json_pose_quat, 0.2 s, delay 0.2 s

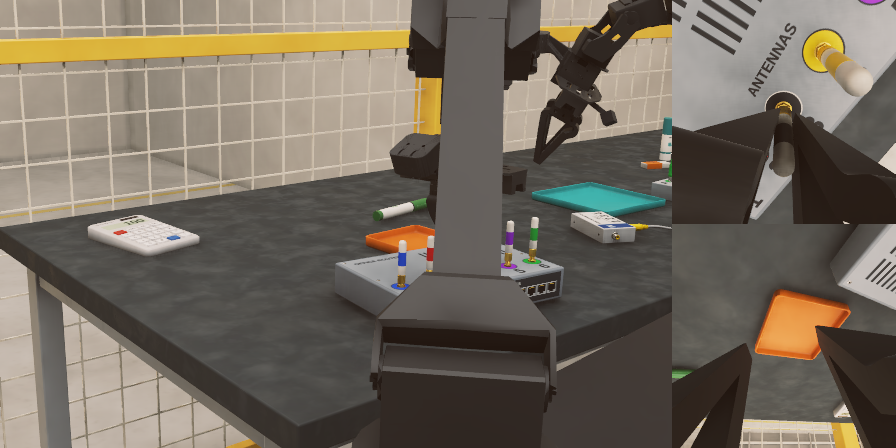R 442 -196 160, 42 17 -89, -46 89 -5, 36. L 396 37 77, -2 2 -100, -100 -8 2, 8. Camera -217 846 376, 69 -68 -26, -70 -71 2
{"right": {"position": [0.442, -0.196, 0.160], "rotation": [0.233, -0.235, 0.943, 0.032], "gripper": 0.036}, "left": {"position": [0.396, 0.037, 0.077], "rotation": [0.001, -0.735, 0.678, 0.016], "gripper": 0.008}}

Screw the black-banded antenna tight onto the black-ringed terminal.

{"right": {"position": [0.443, -0.196, 0.160], "rotation": [0.233, -0.235, 0.943, 0.033]}, "left": {"position": [0.395, 0.037, 0.077], "rotation": [-0.007, -0.395, 0.918, 0.016], "gripper": 0.000}}
